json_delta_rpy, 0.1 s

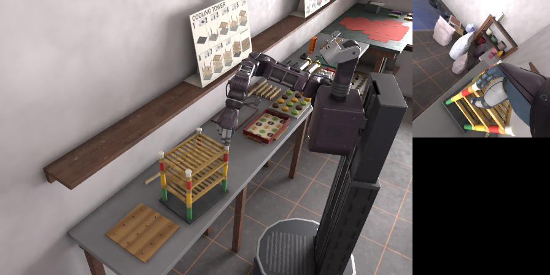R 423 157 269, 2 3 -100, 25 97 3, 31, tips 13 18 105, 20 61 106, 6 62 106, -8 34 56, -18 33 50. Base. Camera 304 1209 1090, 15 -78 -61, -98 -20 1

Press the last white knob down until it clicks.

{"arm": {"position": {"x": 1.6, "y": 4.2, "z": 4.0}, "grip": 0.43}}
